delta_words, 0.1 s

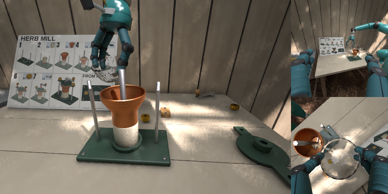R -94 55 338, -20 96 -18, -75 -3 66, 77, tips 0 -48 145, 12 46 147, -12 45 146. L -456 -142 -161, 35 11 93, 94 1 -35, 126, tips 0 75 145, 12 -74 147, -12 -74 147. Base. Head -26 23. Camera 235, 0 39 92, 100 0 0

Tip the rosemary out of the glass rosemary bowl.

R left 53 down 24 tipnear 3 cw 4 tipleft 3 close 15t500516499i500484499m500485499 L down 1 tipaway 0 B500500500 E501500
